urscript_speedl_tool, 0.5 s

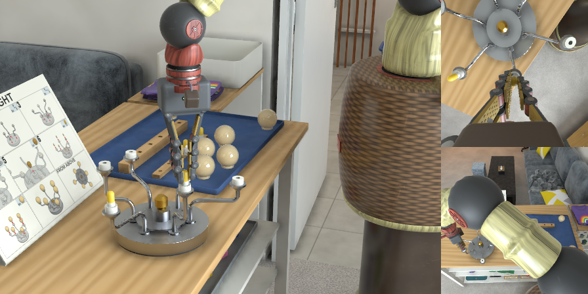R -66 550 1292, 0 100 -1, 97 0 26, 11. Base. Camera 1602, 0 36 93, 100 0 0

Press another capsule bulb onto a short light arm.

speedl(in_tool([-0.001, 0.000, -0.015, -0.01, 0.01, 0.00]), a=5)
rq_move(255)
set_base([0.000, 0.000, 0.000])
